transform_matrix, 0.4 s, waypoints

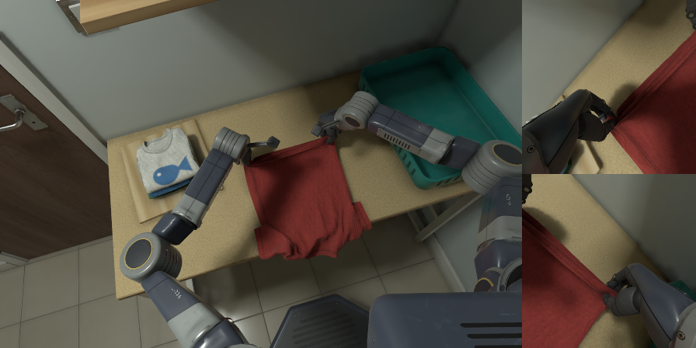R 621 -145 847, -17 -3 -99, 97 16 -17, 0, tips 16 46 122, 21 59 126, 4 56 124, -12 52 121, -27 54 109. L 623 117 847, -17 4 -99, -97 18 17, 0, tips 16 -47 121, 22 -59 126, 4 -57 125, -12 -53 121, -27 -55 109. Base. Camera 131 126 1687, 46 -4 -88, -26 -96 -9
right matrix: -0.164 0.972 -0.169 0.621 0.987 0.161 -0.026 -0.145 0.002 -0.171 -0.985 0.847; gripper: 0.000; thumb: 0.016 0.046 0.122; index: 0.021 0.059 0.126; middle: 0.004 0.056 0.124; ring: -0.012 0.052 0.121; little: -0.027 0.054 0.109
left matrix: -0.184 -0.969 -0.166 0.623 -0.983 0.180 0.035 0.117 -0.004 0.170 -0.985 0.847; gripper: 0.000; thumb: 0.016 -0.047 0.121; index: 0.022 -0.059 0.126; middle: 0.004 -0.057 0.125; ring: -0.012 -0.053 0.121; little: -0.027 -0.055 0.109
base: 0.000 0.000 0.000

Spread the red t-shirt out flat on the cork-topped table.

right matrix: -0.163 0.971 -0.173 0.624 0.987 0.161 -0.026 -0.145 0.003 -0.175 -0.985 0.844; thumb: 0.018 0.062 0.114; index: 0.020 0.043 0.120; middle: 0.005 0.051 0.122; ring: -0.012 0.052 0.122
left matrix: -0.184 -0.968 -0.169 0.626 -0.983 0.180 0.035 0.116 -0.004 0.173 -0.985 0.845; thumb: 0.018 -0.063 0.114; index: 0.020 -0.045 0.120; middle: 0.005 -0.052 0.123
